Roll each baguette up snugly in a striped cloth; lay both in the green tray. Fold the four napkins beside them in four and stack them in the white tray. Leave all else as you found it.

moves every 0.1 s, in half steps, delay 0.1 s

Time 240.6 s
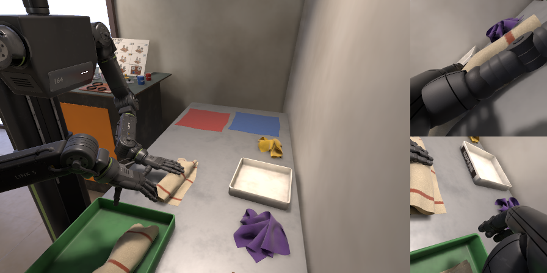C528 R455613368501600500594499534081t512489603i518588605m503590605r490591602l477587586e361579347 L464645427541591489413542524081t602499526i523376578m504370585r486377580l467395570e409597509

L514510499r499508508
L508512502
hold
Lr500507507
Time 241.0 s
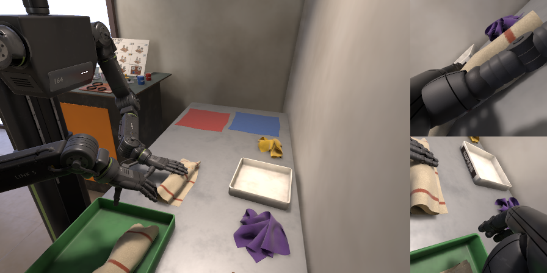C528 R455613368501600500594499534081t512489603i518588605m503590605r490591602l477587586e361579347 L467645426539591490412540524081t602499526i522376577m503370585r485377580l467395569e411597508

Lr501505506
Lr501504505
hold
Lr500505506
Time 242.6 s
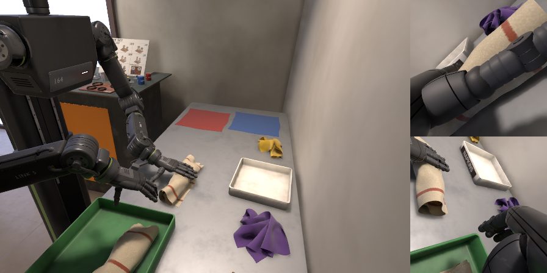C528 R455614368501600500594499534081t512489603i518588605m503590605r490591602l477587586e361579347 L475646424530595492408531525081t602499526i522376578m504371585r486376580l468396571e417595504

L514510499502500508500
hold
hold
hold
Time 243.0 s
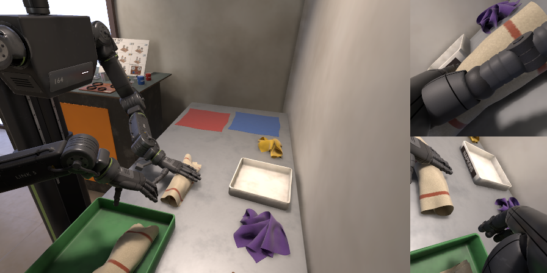C528 R455614368501600500594499534081t512489603i518588605m503590605r490591602l477587586e361579347 L478647423526596493407527525081t602499526i523377579m504371585r486377581l468397571e419594502

hold
hold
hold
hold
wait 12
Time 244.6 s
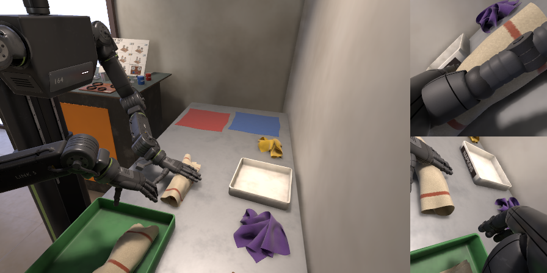C528 R455614368501600500594499534081t512489603i518588605m503590605r490591602l477587586e361579347 L478646423526596493407527525081t602499526i523378579m504371585r486377581l468397571e419594502

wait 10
L504508505
L508508502
L513510501
L516510500e517494491
L517510498
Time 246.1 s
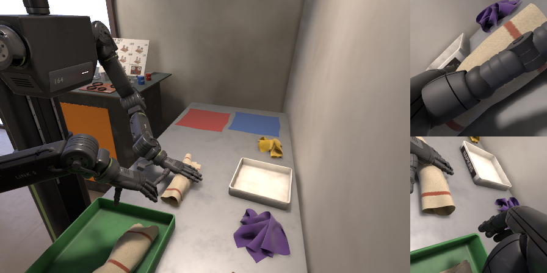C528 R455614368501600500594499534081t512489603i518588605m503590605r490591602l477587586e361579347 L480647423526596493407527525081t602499526i523378579m504371585r486377581l468397571e420594501

L519510500
L517510498
L515510497r500499499
hold
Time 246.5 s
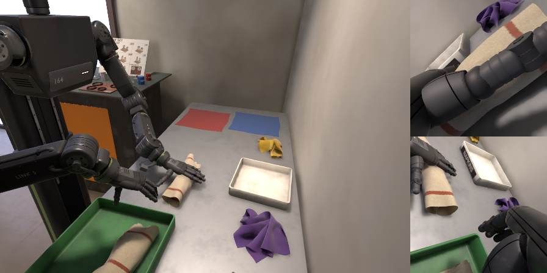C528 R455613368501600500594499534081t512489603i518588605m503590605r490591602l477587586e361579347 L483647422526596493407527525081t602499526i523378580m504371585r485377581l468397571e422593500

L506510501
hold
Lr500500501
hold
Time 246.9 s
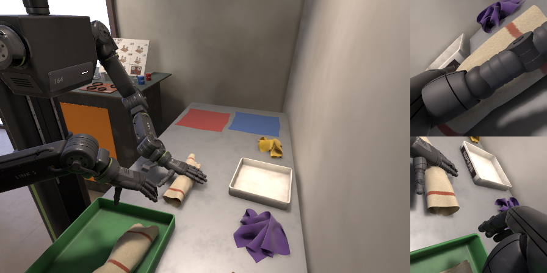C528 R455613368501600500594499534081t512489603i518588605m503590605r490591602l477587586e361579347 L484647422526596493407527525081t602499526i523379581m504371585r485376580l468397571e423593499

Lr500501501
Lr500503503
L502510504
L508510502
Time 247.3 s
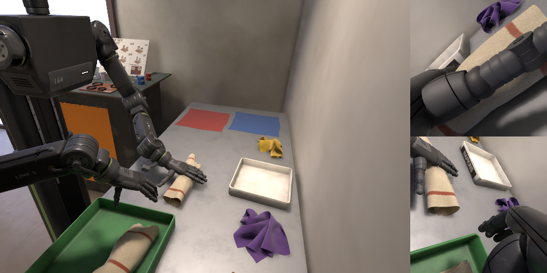C528 R455613368501600500594499534081t512489603i518588605m503590605r490591602l477587586e361580347 L484647422526596493407527525081t602499526i523379581m504371585r486378582l468397571e423593499

L513510501
L517512498
L519512500
L520512498
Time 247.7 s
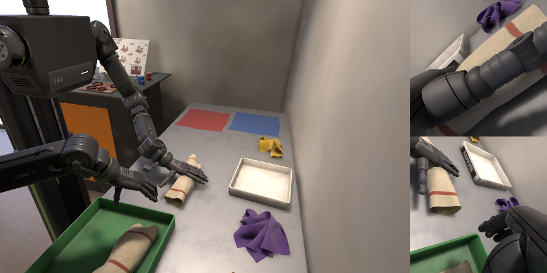C528 R455613368501600500594499534081t512489603i518588605m503590605r490591602l477587586e361579347 L485647421526596493407527525081t602499526i523379581m504371585r486380584l468397571e423592498

L522512499
L520512498
L516512500
hold
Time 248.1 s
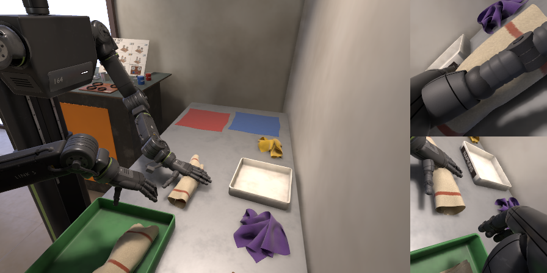C528 R455613368501600500594499534081t512489603i518588605m503590605r490591602l477587586e361579347 L488647420526596493407527525081t602499526i523379581m504371585r486380584l468397571e425592496

hold
hold
L502512504
hold
